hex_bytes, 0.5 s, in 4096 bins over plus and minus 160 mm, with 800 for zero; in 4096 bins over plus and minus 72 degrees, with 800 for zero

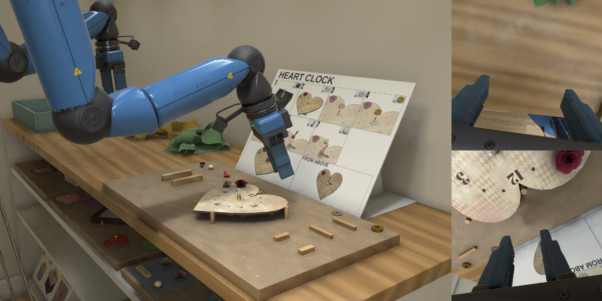R 113 286 953, 34 94 6, -18 0 98, 36. L -321 192 1404, 8 100 2, 54 -3 -84, 94. Base. Camera 384, 0 25 97, 100 1 0

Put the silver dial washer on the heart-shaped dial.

4E64CBA8F7C27F47539E6800800800800800800000800800800
